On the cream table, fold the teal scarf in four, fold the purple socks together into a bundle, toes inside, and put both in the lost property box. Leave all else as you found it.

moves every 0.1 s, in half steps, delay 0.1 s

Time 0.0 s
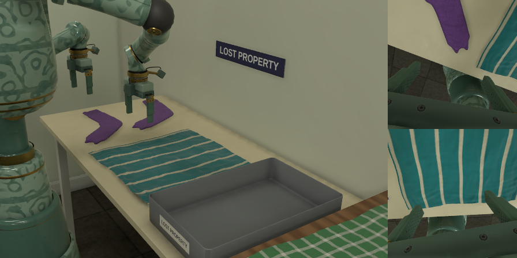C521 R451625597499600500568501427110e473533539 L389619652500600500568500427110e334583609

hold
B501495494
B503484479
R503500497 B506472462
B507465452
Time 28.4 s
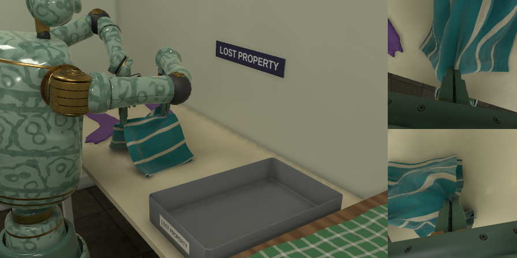C521 R468632634490598514584501554003e485586553 L434633610495599516557516419002e407554660

R456400564518498510500 L452404563515500519500
R455402566518498510500 L451406564515502519500
R462414559517498509500 L458418557515502516500e439444503
R471432548514498506500 L465436545512500513500
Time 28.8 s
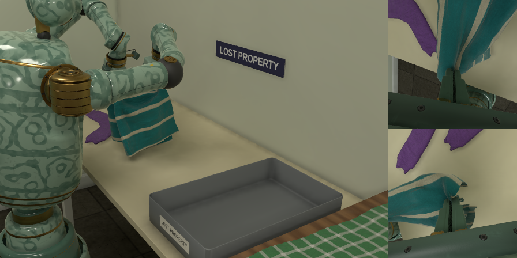C521 R459611647482595526583501555003e478576562 L424612624484595526553531421002e393537663

R488472522 L483472519
R504512496503500500500 L502514493500498503500
R522552471497500497500 L520552469494500500500
R536580451492500494500 L533580451490500496500
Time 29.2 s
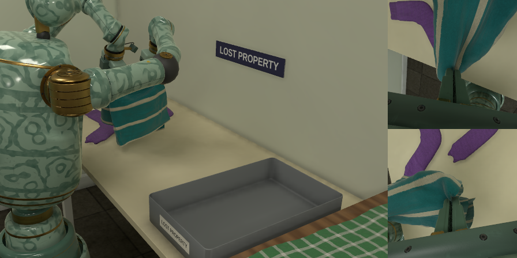C521 R457608650479593529583501556003e475574565 L422610627481594529552535422002e388533663

R545590437489500491500 L541590436487500493500
R549588427487500490500 L545588426485500490500e575574483
R554584420486500488500 L550582419485500490500
R557580418485500490500 L553578416485500490500
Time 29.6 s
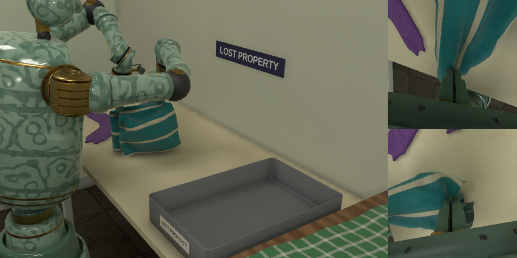C521 R466627636485597521583501556003e484584555 L432628613486597521554525420002e403545660

R557574415485500490500 L555574413485500490500
R558572411485500490500 L557570409485500490500e559580457
R558568411486500488500 L557568409485500490500e552578453
R561566411487500490500 L558566411485500490500e545574449
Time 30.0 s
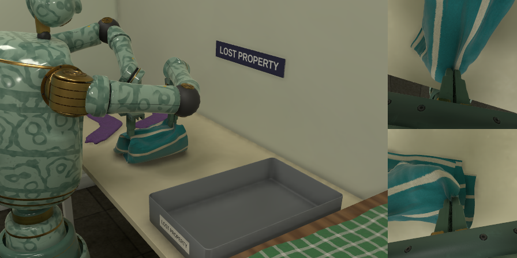C521 R479643618492599511583501556003e491591542 L444644595492599511555514418002e418560650

R557560415487500493500 L555560413485500490500
R552554419487500493500 L551554418487500490500
R548548429490500493500 L545548426490500493500
R542544434492500494500 L541544433492500494500
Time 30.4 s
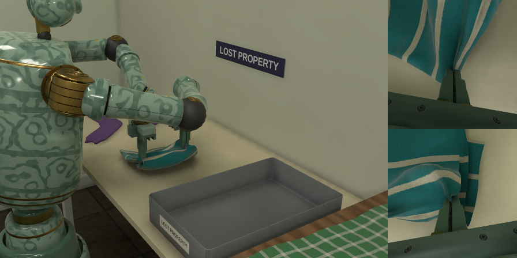C521 R490656600497600502583501556003e495596528 L456656577498600503556503417002e426574638

R542540437493500493500 L539542437492500494500
R541538439494500494500 L539540437492500494500
R538532441493500496500 L537534440493500496500
R535526447494500497537 L534528445494500494538
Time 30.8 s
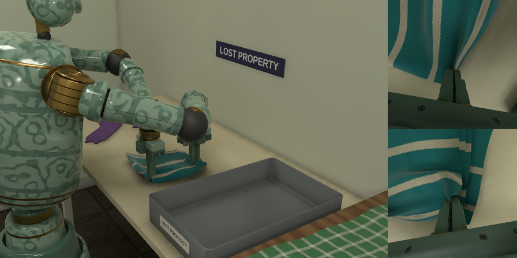C521 R499664587501600497583501556003e496600518 L464665564501600497556497417002e430584626

R532516469497500497500 L522518462
R528502498 L510504482
R521496510
R508496509
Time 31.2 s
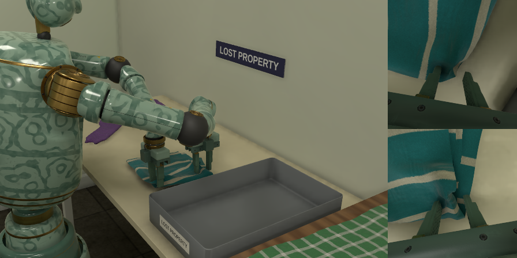C521 R506667582502600495583501556040e496601513 L468668557503600496556495417040e431589618

hold
hold
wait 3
L499500501
hold
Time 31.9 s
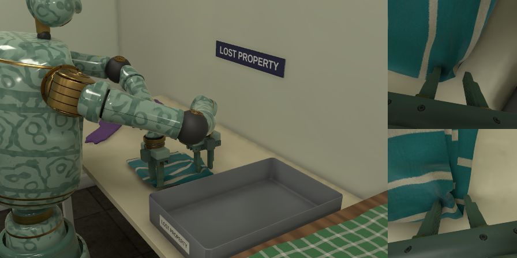C521 R507667583502600495583501556040e496601514 L468668557503600495556494417040e431589619

hold
R499494499 L499494501
R489472497504500501500 L497472503503500503500
R476446498507500504500 L494444508507500504500
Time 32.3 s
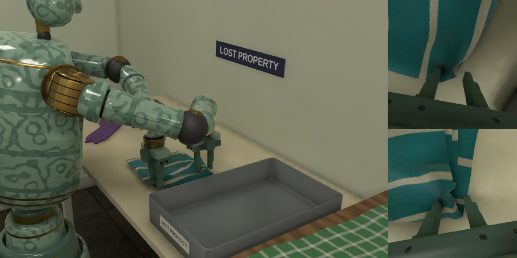C521 R507666583502600495583501556040e497601514 L468667558503600495556494417040e431588619

R462420495507500504500 L487420521507504504500
R449406493 L481406538503506503503
R445410492501498501500 L479408562501514501500
R448420492499496501504 L479418582501524501500
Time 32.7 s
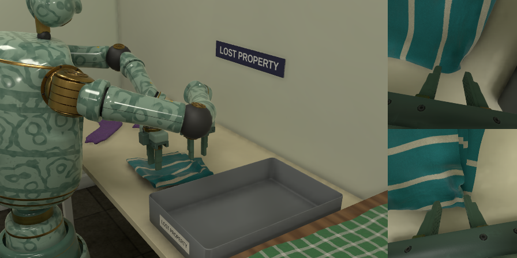C521 R499651582501600500583500556040e499593509 L466652562501600499554499416042e431577624

R455432491499496501500 L481432593501530501500
R459442492499496501500 L484442602501536501503
R463450494499496501500 L485452609501540501500
R468458495499496501504 L485460611501540501500e446498585
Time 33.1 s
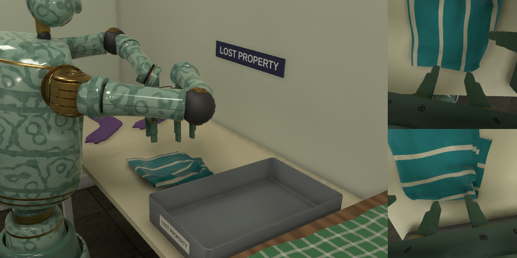C521 R489636580500600500581500558044e500583508 L462636582501600499535499406046e424567642

R472464497499496501500 L487466613501542501500e442508581
R475470497499494501500 L488470614501544501504
R477474497500494500500 L488474617501544501500
R479478498500494500504 L486478619501546501500
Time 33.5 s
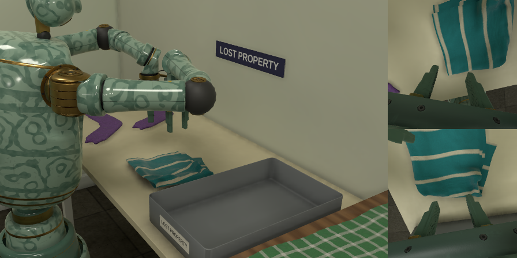C521 R483628579500600499579500561048e501577509 L460628606501600499504499400050e411568660

R482480498500494500500 L486482619501546501500
R484484498 L488486617501546501504
R487486498500496500500 L488488617501546501500
R487488498500494500504 L489490619501546501500
